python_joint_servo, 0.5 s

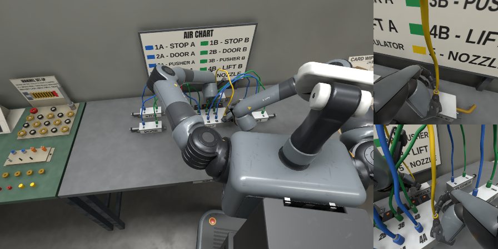R joints 103 22 -111 100 -142 56 -2, 515 121 46, 26 64 -72, 86 -50 -13, 1, tips 16 33 107, 25 57 109, 6 45 63, -14 43 57. L joints 88 57 -109 83 -132 32 -41, 693 171 49, 36 -51 -78, -73 -68 10, 1, tips 17 -33 108, 25 -57 109, 6 -45 63, -14 -43 56. Torso joints 680. Base. Camera -219 206 854, 63 10 -77, 13 -99 -3
right.servo_j([1.790, 0.385, -1.932, 1.746, -2.485, 0.975, -0.037])
right.gripper.move(0.001)
right.move_thumb(0.016, 0.033, 0.107)
right.move_index(0.025, 0.057, 0.109)
right.move_middle(0.006, 0.045, 0.063)
right.move_ring(-0.014, 0.043, 0.057)
left.servo_j([1.538, 0.987, -1.896, 1.456, -2.298, 0.565, -0.720])
left.gripper.move(0.001)
left.move_thumb(0.017, -0.033, 0.108)
left.move_index(0.025, -0.057, 0.109)
left.move_middle(0.006, -0.045, 0.063)
left.move_ring(-0.014, -0.043, 0.056)
torso.move(0.680)
base.move(0.000, 0.000, 0.000)

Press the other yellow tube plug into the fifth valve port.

right.servo_j([1.785, 0.380, -1.936, 1.736, -2.474, 0.966, -0.047])
right.gripper.move(0.000)
right.move_thumb(0.019, 0.049, 0.098)
right.move_index(0.023, 0.043, 0.099)
right.move_ring(-0.014, 0.043, 0.056)
left.servo_j([1.542, 0.976, -1.913, 1.443, -2.281, 0.560, -0.728])
left.gripper.move(0.000)
left.move_thumb(0.021, -0.050, 0.099)
left.move_index(0.024, -0.041, 0.097)
left.move_ring(-0.014, -0.044, 0.056)
torso.move(0.678)
